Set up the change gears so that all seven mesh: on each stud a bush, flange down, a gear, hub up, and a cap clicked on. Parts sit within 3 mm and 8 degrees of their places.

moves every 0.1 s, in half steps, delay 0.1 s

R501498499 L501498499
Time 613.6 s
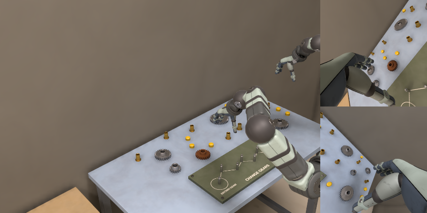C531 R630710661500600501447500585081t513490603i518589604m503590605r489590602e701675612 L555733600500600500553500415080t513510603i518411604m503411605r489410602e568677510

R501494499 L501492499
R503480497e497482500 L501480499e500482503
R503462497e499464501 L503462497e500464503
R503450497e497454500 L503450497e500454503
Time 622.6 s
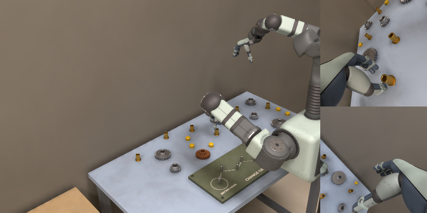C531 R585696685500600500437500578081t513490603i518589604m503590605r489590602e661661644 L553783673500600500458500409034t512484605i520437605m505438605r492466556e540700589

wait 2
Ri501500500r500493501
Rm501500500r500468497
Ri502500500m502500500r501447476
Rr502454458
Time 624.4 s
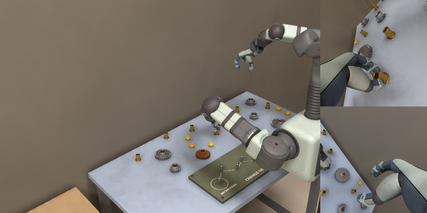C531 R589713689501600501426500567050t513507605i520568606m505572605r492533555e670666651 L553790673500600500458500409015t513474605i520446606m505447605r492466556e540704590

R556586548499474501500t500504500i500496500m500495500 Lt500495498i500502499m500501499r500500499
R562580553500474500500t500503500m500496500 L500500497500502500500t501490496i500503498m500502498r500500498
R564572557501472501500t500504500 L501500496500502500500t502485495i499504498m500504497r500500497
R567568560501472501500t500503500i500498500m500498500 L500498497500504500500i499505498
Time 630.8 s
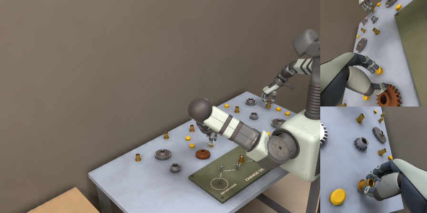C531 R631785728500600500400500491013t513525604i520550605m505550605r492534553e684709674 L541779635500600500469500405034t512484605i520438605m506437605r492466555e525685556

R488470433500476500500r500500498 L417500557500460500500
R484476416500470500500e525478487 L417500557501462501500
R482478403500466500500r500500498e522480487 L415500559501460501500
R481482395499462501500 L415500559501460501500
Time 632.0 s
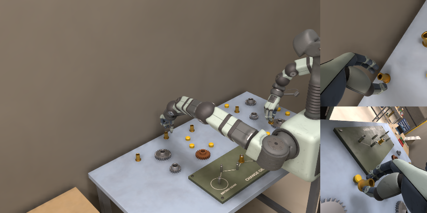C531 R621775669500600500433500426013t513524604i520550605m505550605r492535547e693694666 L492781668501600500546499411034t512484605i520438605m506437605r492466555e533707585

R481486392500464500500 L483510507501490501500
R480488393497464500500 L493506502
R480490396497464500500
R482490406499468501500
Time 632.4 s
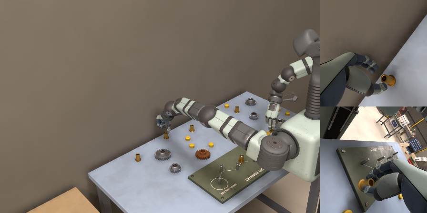C531 R617773647500600500454500411013t513524604i520550605m505550605r492536547e687690667 L488783671500600500551500414034t512484605i520438605m506437605r492466555e537715590

R485492417500472500500
R488496433500476500500 L503498494500498500500
R491498444500482500500
R495502461499488501500 L503498497
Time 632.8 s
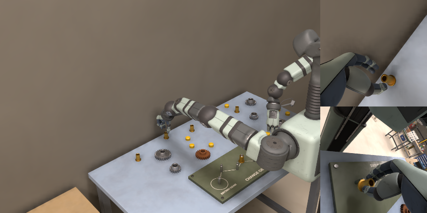C531 R614772631500600500473500404013t513524604i520550605m505550605r492536547e677686667 L488783670500600500552500415034t512484605i520438605m506437605r492466555e537715590

R496504475499492501500
hold
R501500496500498500500
hold
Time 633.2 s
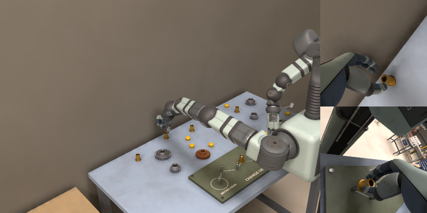C531 R614772627500600500478500403013t513524604i520550605m505550605r492536547e672685667 L488783671500600500552500415034t512484605i520438605m506437605r492466555e537715590

hold
hold
hold
R500500500 L504498493
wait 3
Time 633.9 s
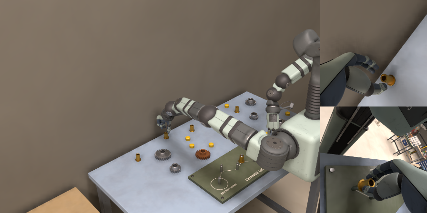C531 R614773627500600500478500402013t513524604i520550605m505550605r492536547e672685667 L488783670500600500552500415034t512484605i520438605m506437605r492466555e537714590

R498506496
R494514495
R494520495
R497522497
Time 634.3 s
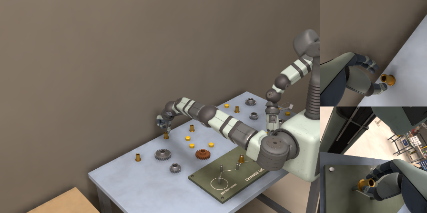C531 R613775627500600500478500402013t513524604i520550605m505550605r492536547e671686667 L489783670500600500552500415034t512484605i520438605m506437605r492466555e537714590

R501528499
R501534499e484524512
R503534497e484526512
R501530499
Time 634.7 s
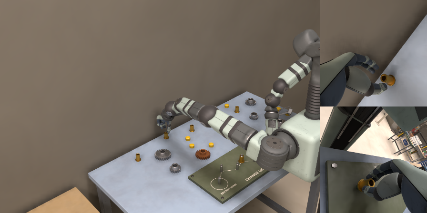C531 R613781627500600500478500402013t513524604i520550605m505550605r492536547e668689669 L489783670500600500552500415034t512484605i520438605m506437605r492466555e537714590

R500522497
R500516497
hold
hold
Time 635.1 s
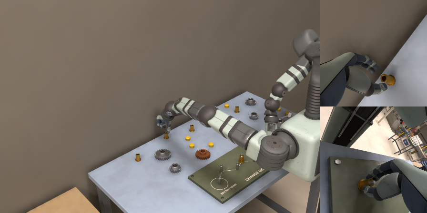C531 R613786627500600500478500402013t513524604i520549605m505550605r492536547e665692670 L489783670500600500552500415034t512484605i520438605m506437605r492466555e537714590

hold
Rt500508498i499496499m500497499 L503514497t500497500i500502500m500501500
R501500499t500503500i500499500m500499500 L503530497t500494500i500505500m500505500
R501498499t500499500i500501500m500501500 L503534497t500494500
R501496499 L501524496t500494500i500505500m500505500
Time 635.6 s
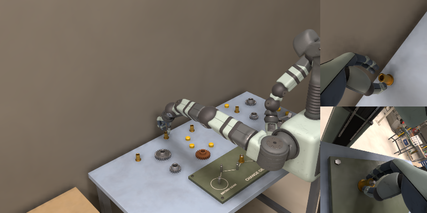C531 R613785627500600500478500402014t513524604i520550605m506550605r492536547e665692670 L489786670500600500552500415030t513482605i520440605m506438605r492466555e537717590

R501488499t500499500i500501500m500501500 L503514494t500495500i500505500m500505500
R501478499t500499500i500501500m500501500 L501506496t500495500i500505500m500505500
R497466506t500497500i500503500m500503500 L501500496500502500500t500495500i500505500m500505500
R490460518500502500500t500494500i500509500m500509500r500499502 Lt500494500i500505500m500505500
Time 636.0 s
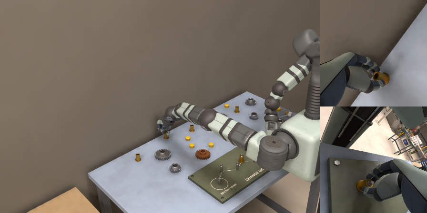C531 R613783627500600500478500402017t513522604i520551605m506552605r492536547e666691670 L488790670500600500552500415017t513476605i520446605m506445605r492466555e537720591

R477468544500506500500t500493500i500511500m500510500r500499504 L503498494500502500500t500499500i499501500m500505500
R466482568500508500500t500495500m500508500r500498505 L504500496501502501500t500495498i499502499m500501499
R458494586500510500500t500498500r500499505 L503500497501504501500t501490496i499504498m499502498r500500499
R454500593500510500500r500499504 L503498497t501486495i499506498m499504497r500500497
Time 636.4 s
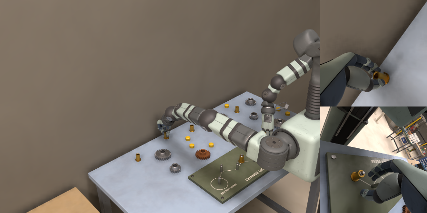C531 R608777636500600500474500403033t513516604i520561605m506561605r492534551e668688669 L489790670500600500551500414014t512475605i520447606m506448606r492466555e537720590

R452504596501510499500r500500503 L501490496t501487496
R452504596503510500500e456522507 L503480494500502500500t501489497
R453504595501510501500 L509470487500508500500i499507498r500500498
R456506592500510500500r500500501 L517466475500514500500r500500498
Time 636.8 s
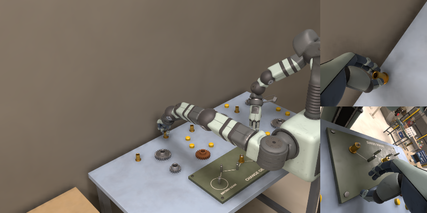C531 R598778656500600500467500405035t513515604i520563605m506562605r492534555e661691669 L488789670500600500549500413012t512472604i520447605m505447605r492466552e536718590

R459508584500508500500 L528466460500520500500
R463508571501508501500 L538472448500526500500r500500498e463442445
R469510558503508500500 L550476435500530500500e459444431
R477512547503506500500 L558478426500534500500
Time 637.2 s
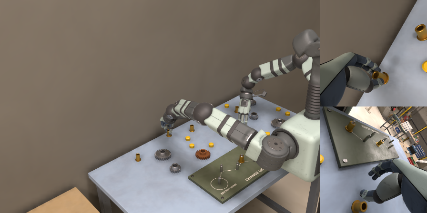C531 R588779674500600499461499408035t513515604i520563605m506562605r492534556e651696670 L494783664499600500537500407012t512473604i520448605m505447605r492466550e530705580

R486512531 L562482421500536497500r500499498
R492512517501502501500 L564488420499538499500
L564490420499538499500
R501502501 L564488420499538499500
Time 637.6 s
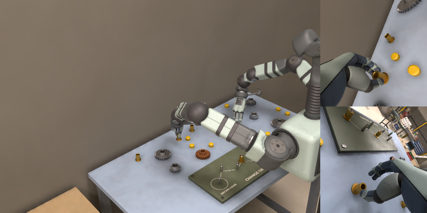C531 R584782682500600500459500409035t513515604i520563605m506562605r492534556e645701670 L506779648500600500512500401012t512473604i520448605m505447605r492465548e524694564

L564488420499538499500r500499499
L564490420500538500500
L562490419500538500500e492486440
L562490419499538499500e495488439
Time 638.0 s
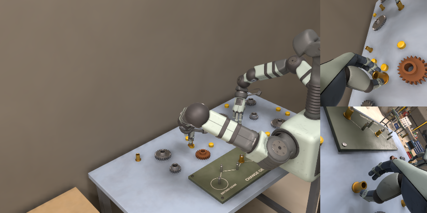C531 R584782682500600500458500409035t513515604i520563605m506562605r492534556e645702670 L520777632500600500485500401012t512473604i520448605m505447605r492464547e522687550

L562488421499538499500
L562488421500538500500
L562490421500538500500
L561492423497536500500
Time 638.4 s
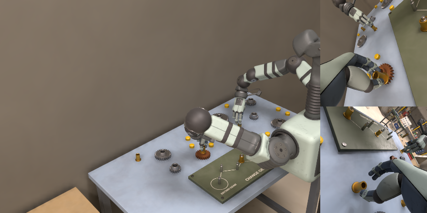C531 R584782682500600500458500409035t513515604i520563605m506562605r492534556e645702670 L533775616500600501459501409012t512473604i520448605m505447605r492464547e522684537

L553492432497532500500
R501500499 L548494441499528499500
L538496451500524500500
L532500459500520500500e502502480
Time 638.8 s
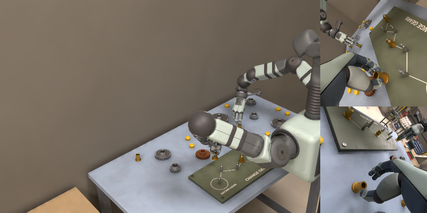C531 R584782682500600500458500409035t513515604i520563605m506562605r492534556e645702670 L544773602500600500438500421012t512473604i520448605m505447605r492464547e524682528

L524502470499514499500e498506490
L516504482499508499500
L508502491
hold
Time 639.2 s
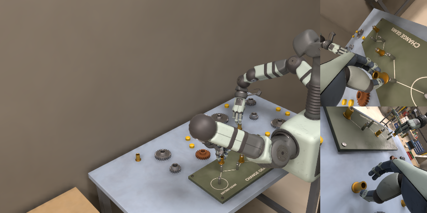C531 R584782682500600500458500409035t513515604i520563605m506562605r492534556e645702670 L549774596500600500430501429012t512473604i520448605m505447605r492464547e524682524

hold
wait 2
L501500501
R504498498 L503500503
hold
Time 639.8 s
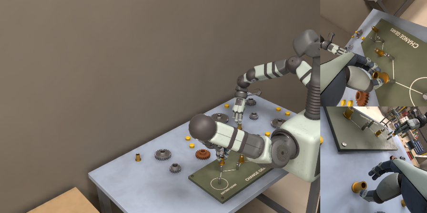C531 R584782682500600500458500409035t513515604i520563605m506562605r492534556e645702670 L549774596501600500430500429012t512473604i520448605m505447605r492464547e524682524

hold
L501498499
hold
L499502499
L499508499498500496500
L499514499
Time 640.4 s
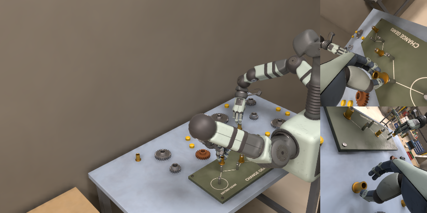C531 R584782682500600500458500409035t513515604i520563605m506562605r492534556e645702670 L549775596501600500430500429012t512473604i520448605m505447605r492464547e524682525

L500518497
L501522499
L503528500t500489497i498507498
L503530500
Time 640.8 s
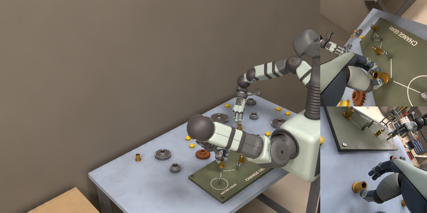C531 R584782682500600500458500409035t513515604i520563605m506562605r492534556e645702670 L549779596503600499430501429012t512473604i520448605m505447605r492464547e522685527

L501530499500500500500
L501524499
L501518499
L501510499
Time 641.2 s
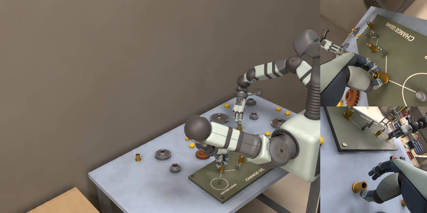C531 R584782682500600500458500409035t513515604i520563605m506562605r492534556e645702670 L549785596503600499430501429012t512473604i520448605m505447605r492464547e520688530

hold
hold
R501514501t500502500i500498500m500499500 Lt500492497i499505498m500503499
R503528503t500505500i500495500m500495500 L500498500t500497500i500502500m500501500
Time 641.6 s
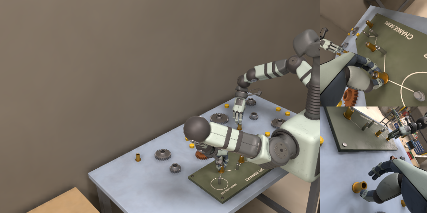C531 R585782682500600500458500409035t513515604i520563605m506562605r492534556e645702670 L549786596503600499430501429012t512473604i520448605m505447605r492464547e520688531

R501530501 Lt500501500i500499500m500499500
R503524500t500504500i500495500m500495500 L501494499
R503514500t500504500i500495500m500495500 L501486499t500501500i500499500m500499500
R501506499i500495500m500495500 L501478501m500499500
